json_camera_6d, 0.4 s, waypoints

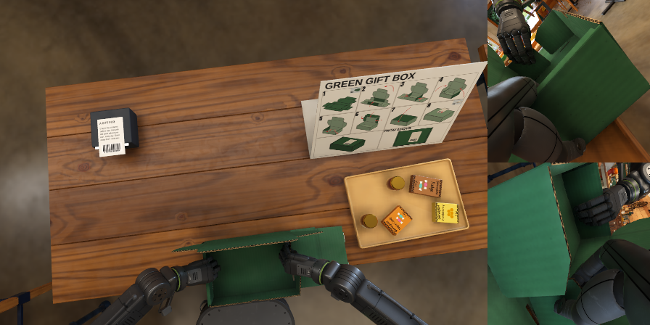R 131 260 996, -17 -35 92, -98 16 -12, 0, tips 12 33 104, 14 44 105, 3 43 105, -10 42 101, -23 44 92. L -103 319 1015, 15 6 99, -98 13 14, 8, tips 13 -30 103, 17 -49 104, 4 -51 104, -11 -49 102, -23 -51 92. Base. Camera 1851, 0 -16 -99
{"right": {"position": [0.131, 0.260, 0.996], "rotation": [0.104, 0.922, 0.373, -0.981, 0.157, -0.116], "gripper": 0.000, "thumb": [0.012, 0.033, 0.104], "index": [0.014, 0.044, 0.105], "middle": [0.003, 0.043, 0.105], "ring": [-0.010, 0.042, 0.101], "little": [-0.023, 0.044, 0.092]}, "left": {"position": [-0.103, 0.319, 1.015], "rotation": [0.123, 0.989, -0.081, -0.981, 0.133, 0.142], "gripper": 0.008, "thumb": [0.013, -0.030, 0.103], "index": [0.017, -0.049, 0.104], "middle": [0.004, -0.051, 0.104], "ring": [-0.011, -0.049, 0.102], "little": [-0.023, -0.051, 0.092]}, "base": [0.000, 0.000, 0.000]}

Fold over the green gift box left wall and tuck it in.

{"right": {"position": [0.131, 0.259, 0.996], "rotation": [0.103, 0.922, 0.373, -0.981, 0.157, -0.116], "gripper": 0.000, "thumb": [0.012, 0.046, 0.099], "index": [0.016, 0.034, 0.100], "middle": [0.003, 0.041, 0.104], "ring": [-0.009, 0.039, 0.100], "little": [-0.023, 0.044, 0.092]}, "left": {"position": [-0.104, 0.321, 1.023], "rotation": [0.126, 0.988, -0.085, -0.981, 0.137, 0.141], "gripper": 0.000, "thumb": [0.013, -0.035, 0.102], "index": [0.017, -0.049, 0.104], "middle": [0.004, -0.051, 0.104], "ring": [-0.011, -0.047, 0.101], "little": [-0.023, -0.051, 0.092]}, "base": [0.000, 0.000, 0.000]}
